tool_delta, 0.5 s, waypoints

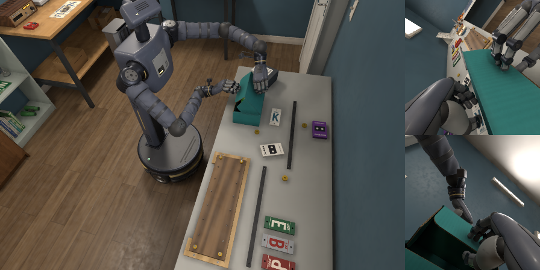R 117 990 1050, 92 28 -27, 27 -96 -8, 26, tips 15 27 124, 21 67 126, 4 70 126, -12 67 122, -28 69 109. L 237 985 1034, 21 97 -15, 28 9 96, 20, tips 15 -30 124, 21 -65 125, 4 -64 125, -13 -65 121, -27 -66 109. Base. Camera 1135, -6 80 60, 100 8 0

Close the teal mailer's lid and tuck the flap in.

R499499502503500500498t500500500i500497500m500497500r499501500l500499500 L506499490500501500501t500500500i500501500r500499500l500500500
